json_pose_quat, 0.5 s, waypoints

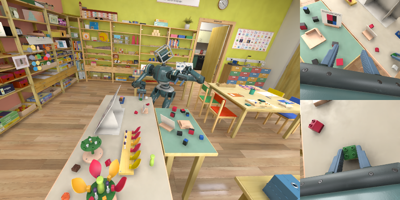R 493 -2 21, 60 38 -71, 53 -85 -1, 32. L 416 409 303, 74 -11 -67, -16 -99 -1, 56. Base. Camera 1610 866 695, -75 -49 -44, -58 81 9
{"right": {"position": [0.493, -0.002, 0.021], "rotation": [0.110, -0.888, -0.254, -0.367], "gripper": 0.032}, "left": {"position": [0.416, 0.409, 0.303], "rotation": [0.027, 0.910, -0.074, 0.407], "gripper": 0.056}, "base": [0.000, 0.000, 0.000]}

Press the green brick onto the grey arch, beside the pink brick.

{"right": {"position": [0.493, -0.003, 0.031], "gripper": 0.001}, "left": {"position": [0.416, 0.410, 0.303]}}
